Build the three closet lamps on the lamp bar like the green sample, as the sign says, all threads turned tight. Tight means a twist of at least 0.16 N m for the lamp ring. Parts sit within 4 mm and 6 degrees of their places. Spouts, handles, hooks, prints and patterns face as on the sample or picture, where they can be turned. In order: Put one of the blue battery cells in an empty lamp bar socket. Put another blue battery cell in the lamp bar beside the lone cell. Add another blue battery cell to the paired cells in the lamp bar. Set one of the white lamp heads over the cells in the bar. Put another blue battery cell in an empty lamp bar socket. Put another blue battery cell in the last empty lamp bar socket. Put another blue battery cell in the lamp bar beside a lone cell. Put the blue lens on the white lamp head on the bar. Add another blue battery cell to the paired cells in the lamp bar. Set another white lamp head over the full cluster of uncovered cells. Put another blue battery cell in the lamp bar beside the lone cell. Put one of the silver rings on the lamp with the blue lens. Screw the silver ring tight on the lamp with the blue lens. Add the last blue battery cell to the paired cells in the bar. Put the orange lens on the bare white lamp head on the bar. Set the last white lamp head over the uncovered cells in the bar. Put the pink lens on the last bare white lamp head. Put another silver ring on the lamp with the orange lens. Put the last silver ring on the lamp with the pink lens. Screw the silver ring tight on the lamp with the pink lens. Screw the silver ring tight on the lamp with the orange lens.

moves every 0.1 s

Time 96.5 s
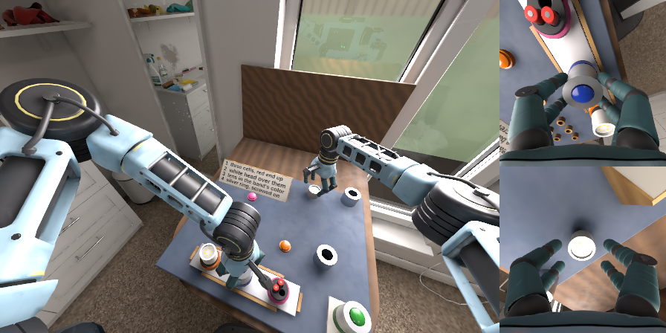C544 R564632361500600500454500589057t519464631i519537631m481537631r481463631e585565288 L493628287500600500425500433039t519527631i519472631m481473631r481528631e431532305

L500500499500539500500
L500500499500526500500
L500500499500514500500
hold
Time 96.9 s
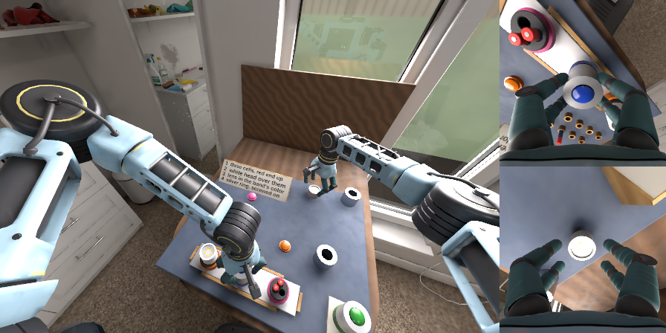C544 R564632361500600500454500589057t519464631i519537631m481537631r481463631e585565288 L494628287500600500407500462038t520527631i519473631m481473631r481528631e431533306

hold
Lr501487497
hold
L500499499t499496499i500506499m500505499r500493499
L500498499t501500500i500499500m500501500r500501500
L500497499t500502500i500498500m500498500r500502500
L500496499t500504500i500496500m500496500r500504500
L499490499t499508500i500492500m500492500r500508500
